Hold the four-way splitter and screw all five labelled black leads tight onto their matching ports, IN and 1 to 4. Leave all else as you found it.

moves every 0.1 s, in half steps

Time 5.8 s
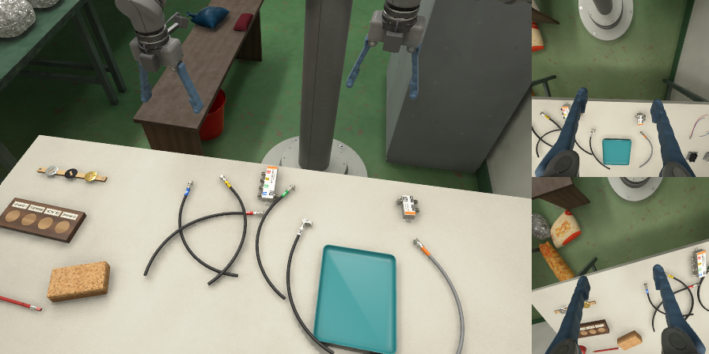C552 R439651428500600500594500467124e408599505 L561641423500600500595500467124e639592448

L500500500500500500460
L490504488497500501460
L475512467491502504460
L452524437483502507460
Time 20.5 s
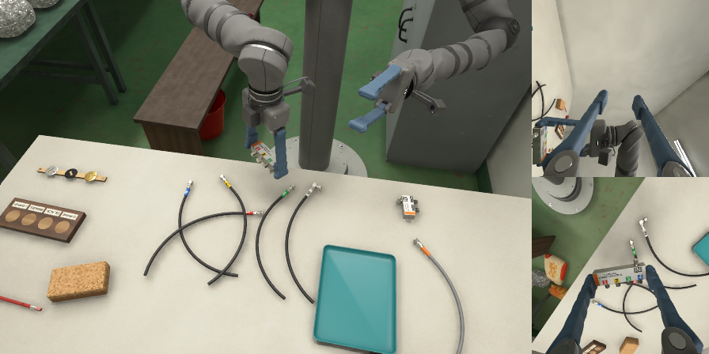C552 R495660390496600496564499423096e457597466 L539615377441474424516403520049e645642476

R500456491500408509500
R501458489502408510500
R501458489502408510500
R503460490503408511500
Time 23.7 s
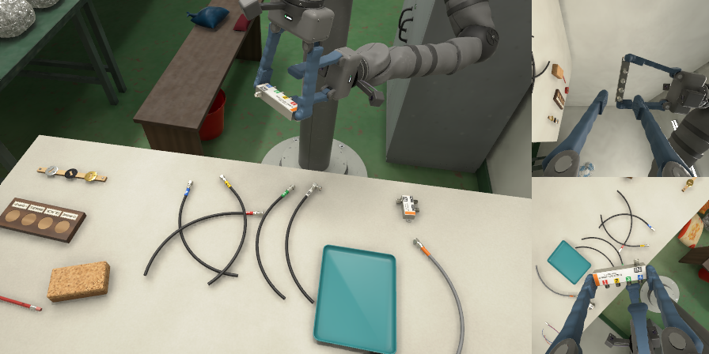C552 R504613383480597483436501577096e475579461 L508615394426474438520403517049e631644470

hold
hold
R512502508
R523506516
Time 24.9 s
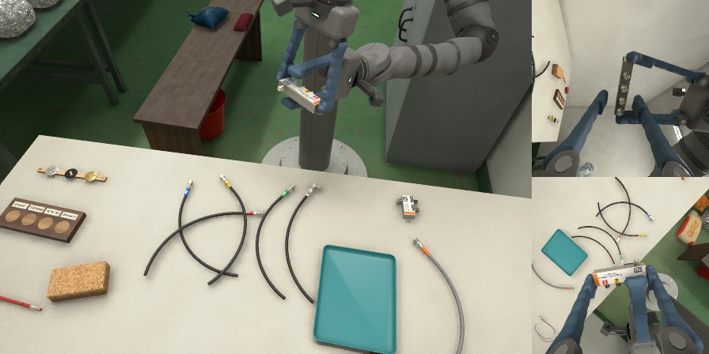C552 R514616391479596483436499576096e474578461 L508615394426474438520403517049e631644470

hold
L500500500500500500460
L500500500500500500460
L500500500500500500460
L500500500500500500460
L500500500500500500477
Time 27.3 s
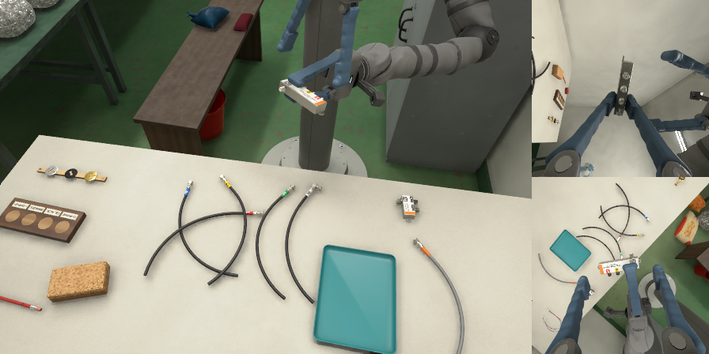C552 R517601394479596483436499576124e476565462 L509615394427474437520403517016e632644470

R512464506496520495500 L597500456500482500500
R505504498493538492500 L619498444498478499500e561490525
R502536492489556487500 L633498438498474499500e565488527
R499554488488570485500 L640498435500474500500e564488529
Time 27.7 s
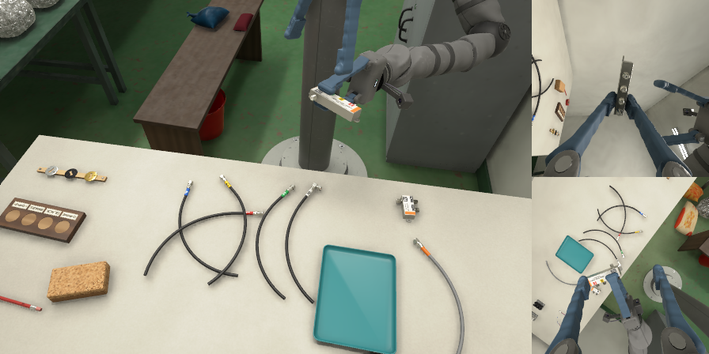C552 R519598394480596483448504585124e477561463 L525615386433474430518403519016e641643474

R500564487486578484500 L640498435500474500500e559488530
R500568487484580483500 L640498435500474500500e554488530
R500568487484582483500 L641500436500472500500e551488528
R500568487484582483500 L630500441500474500500e544488525
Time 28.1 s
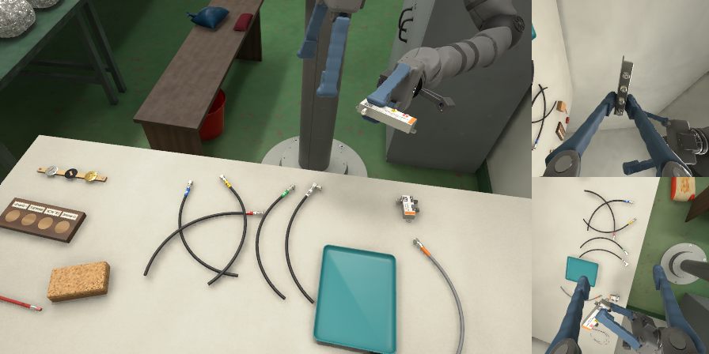C552 R519608392481597484487514598124e476564462 L546615377443474422515403521016e650641478

R500568487487582482500e494536495 L608500452500478500500e535490520
R501568485487582482500 L576498465500484500500e523492512
R498568486487582482500 L544498480e512496506
R498568486486582484500 Le505498503
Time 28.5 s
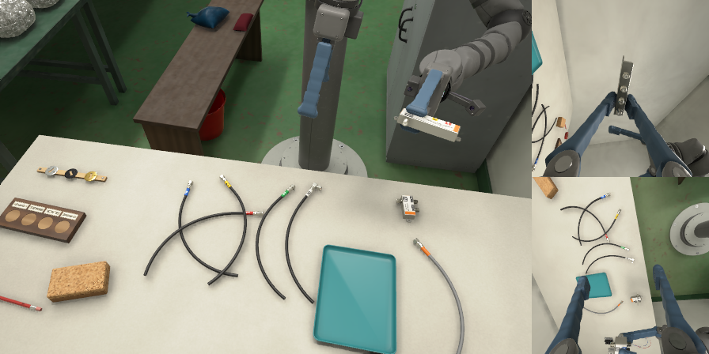C552 R519618390483597485531520593124e475569462 L560615370451475417513403522016e654639481

R500568487486582484500
R500568487488582485500
R500568487488582485500
R500568487488582485500
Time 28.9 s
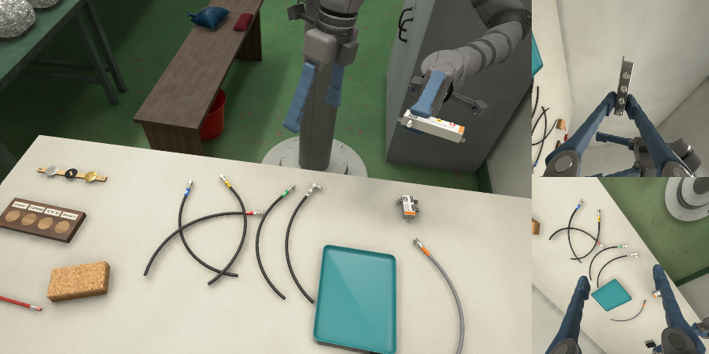C552 R519629388484598485569522569124e475573461 L561615370451475416513403522016e654639481

R500568487489582483500
R501568485489582483500
R501566485489582483500
R500568487488584485500
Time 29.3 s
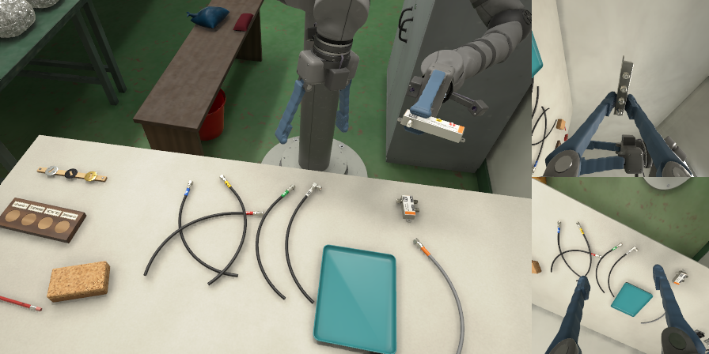C552 R519639386486598486593518532124e476577461 L561615370451475416513403522016e654639481

R498568486488584485500
R498568486489584486500
R498568486490582484500
R500568487490582484500
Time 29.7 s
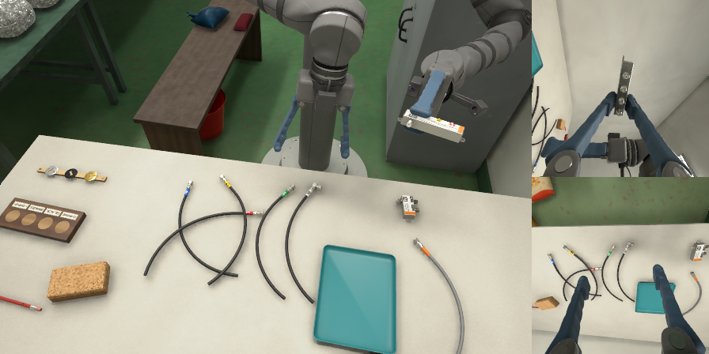C552 R519649384488598486599511488124e478582460 L561615370451475416513403522016e654639481

R500566487490582484500
R500562487491576486500
R501550489492562489500
R499536493495544493500
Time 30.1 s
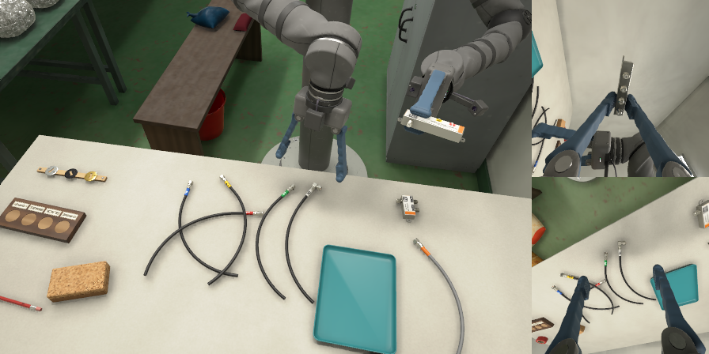C552 R519659382489599487586502450124e480586460 L561615370451475416513403522016e654639481

R500520496
R499510497499512497500
R501504498
hold
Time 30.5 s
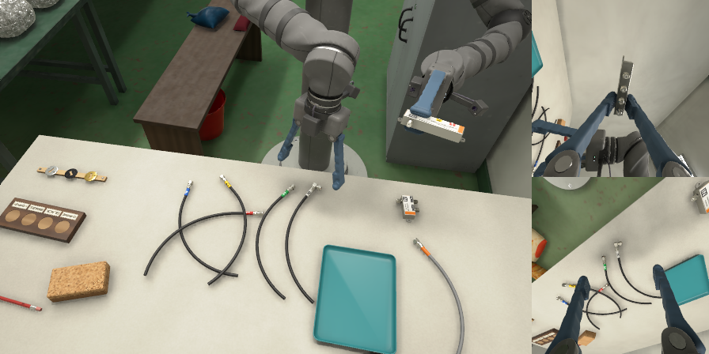C552 R519661381490599487580500440124e481588460 L561615370451475416513403522016e654639481

hold
hold
R500506500500500500460
R499514502500500500460
R499526502498500499460
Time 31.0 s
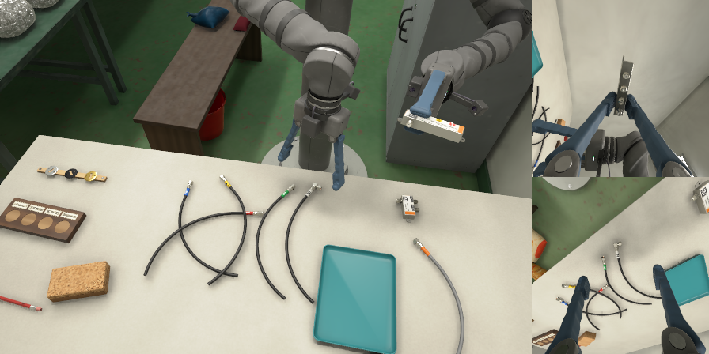C552 R519662381490599487580500440123e482588460 L561615370451475416513403522016e654639481

R499534502
R499540502498500499460
R499540502500498500460e502514501
R499540502499498502460
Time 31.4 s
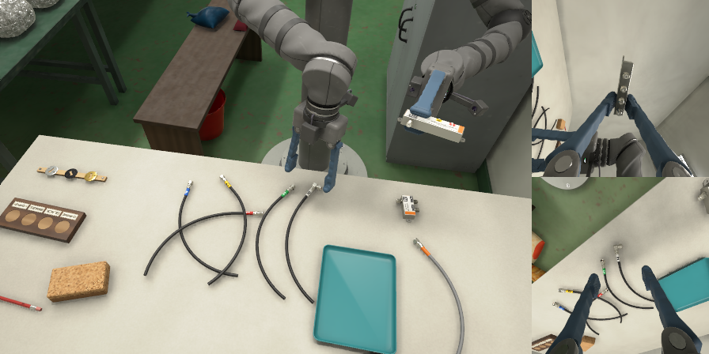C552 R519668381490599486580499440081e481591461 L561615370451475416513403522016e654639481

R499542502499498502460
R499542502499498502460
R499544502500500500474
R500542500
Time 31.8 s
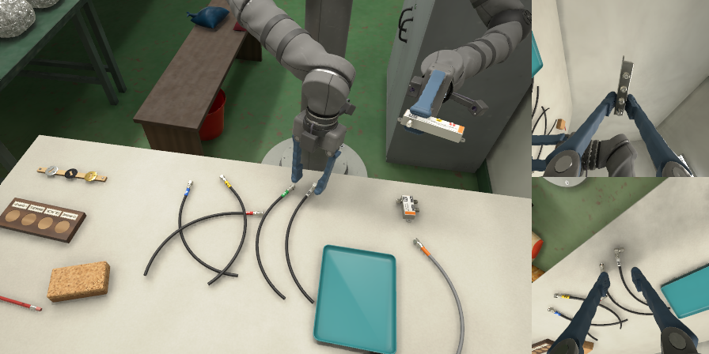C552 R518674382490598486581500441044e482594461 L561615370451475416513403522016e654639481

R500542500
R500542500
R500542500
R500536500
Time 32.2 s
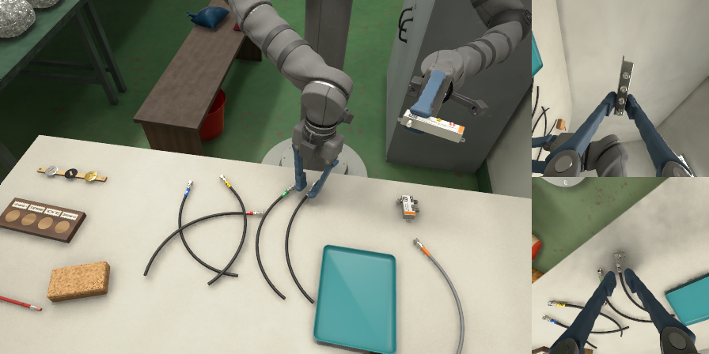C552 R518680382490599486581500441018e484598461 L561615370451475416513403522016e654639481

R500530500
R500524500
R498522499
R500520500
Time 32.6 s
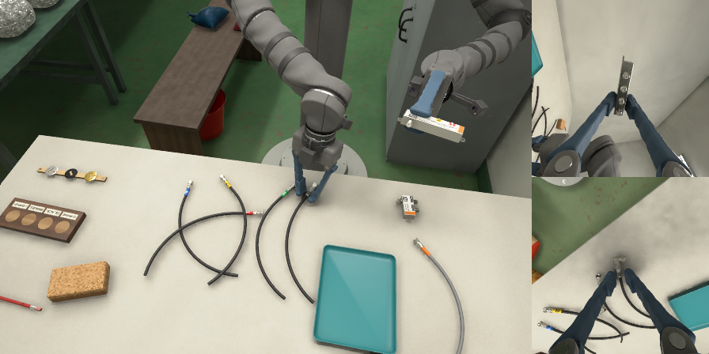C552 R518684382490598486581500441018e486600462 L561615370451475416513403522016e654639481

R500516500
R500510500
hold
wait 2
R500510500500500500491
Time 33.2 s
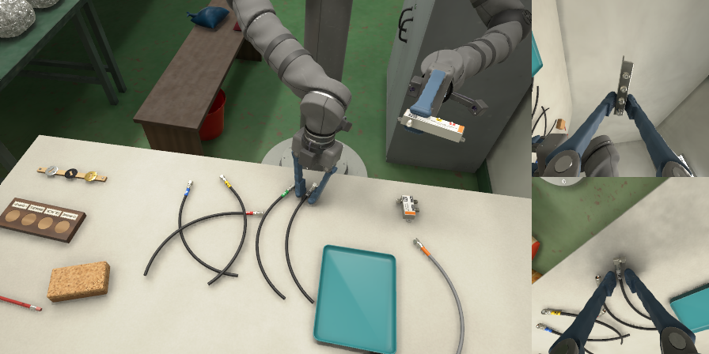C552 R518685382490599486581500441018e486601462 L561615370451474416513403522016e654639481

hold
hold
hold
hold
hold
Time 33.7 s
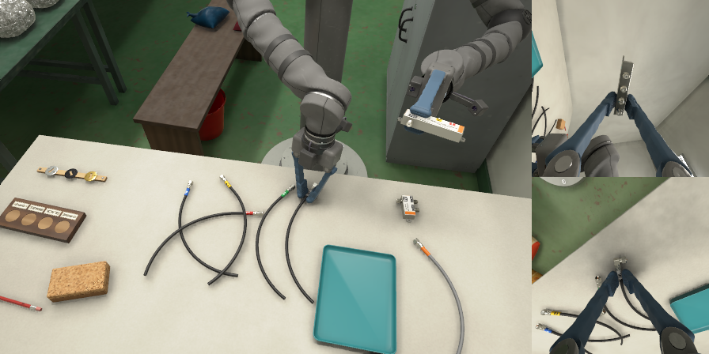C552 R518686382490599486581500441008e487601462 L561615370451474416513403522016e654639481

R500508500498500499495
hold
hold
hold
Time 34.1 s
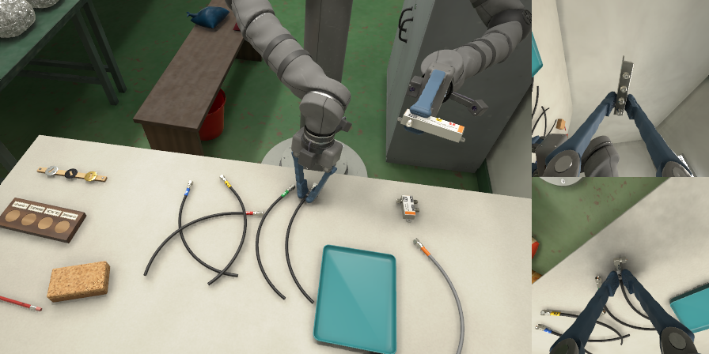C552 R518686382490598486581499441006e486601462 L561615370451475416513403522016e654639481

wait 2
R500482500
R500454500
R500412500
R500376500502498501500e469426491
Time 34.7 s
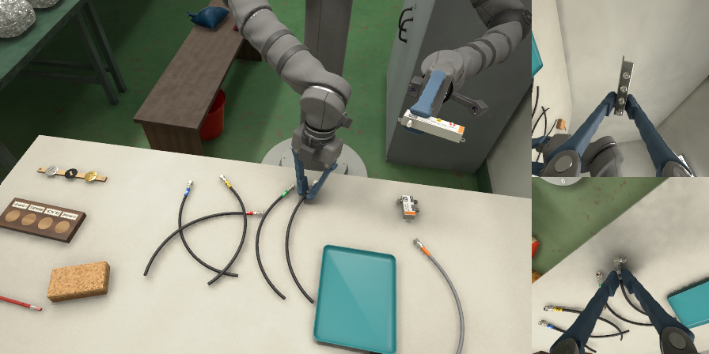C552 R518681382490598485581499441006e483598462 L561615370451474416513403522016e654639481

R500356500501492503500e469414491
R499352502501484503500e471412494
R497360501500468504500
R491372500501452507500
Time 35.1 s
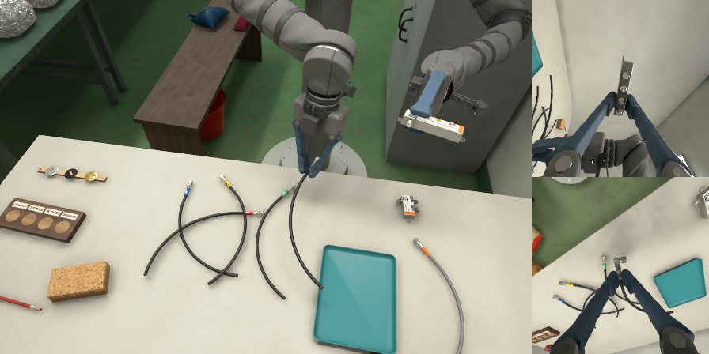C552 R518659382490598484585500447006e478586460 L561615370451474416513403522016e654639481

R488386498499438511500
R484398496498432512500 L496500503
R480408494497428514500 L477500510500504500500
R479414493497428514500 L452500523500510500500
